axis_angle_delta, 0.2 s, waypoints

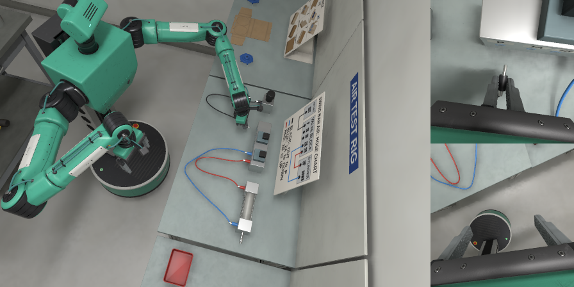R 462 -277 1205, 14 1 -99, 1 -100 -1, 110. L 730 242 913, 28 6 -96, 19 -98 -1, 14. Base. Camera 862 -562 2177, -16 44 -89, 88 46 7

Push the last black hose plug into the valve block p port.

right position: 0.0 0.0 0.0
left position: 1.1 0.3 -1.1; rotation: 0.01 0.02 1.00 3.5; gripper: 0.0
base: 0.0 0.0 0.0
